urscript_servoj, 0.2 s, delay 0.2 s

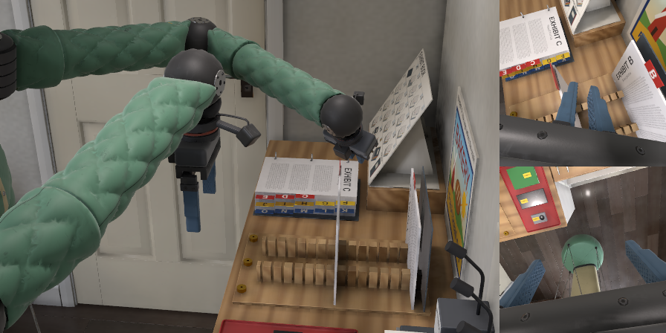R joints 98 47 -82 122 -79 98 -104, 626 -146 488, 0 0 -100, 0 -100 0, 110. L joints 81 50 -88 96 47 -106 101, 860 438 298, 16 64 -75, 87 -45 -19, 15. Torso joints 815. Base. Camera 869 -1155 1081, -14 88 -46, 99 15 -2
servoj([1.7051, 0.8289, -1.4372, 2.1371, -1.3754, 1.7170, -1.8128]) # right
rq_move(0) # right
servoj([1.4074, 0.8757, -1.5332, 1.6711, 0.8200, -1.8557, 1.7588]) # left
rq_move(219) # left
set_torso([0.815])
set_base([0.000, 0.000, 0.0000])

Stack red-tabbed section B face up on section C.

servoj([1.7048, 0.8302, -1.4369, 2.1398, -1.3757, 1.7162, -1.8115]) # right
servoj([1.3825, 0.6195, -1.4667, 1.3177, 0.8213, -1.9155, 2.0790]) # left
set_base([0.000, 0.000, -0.0002])
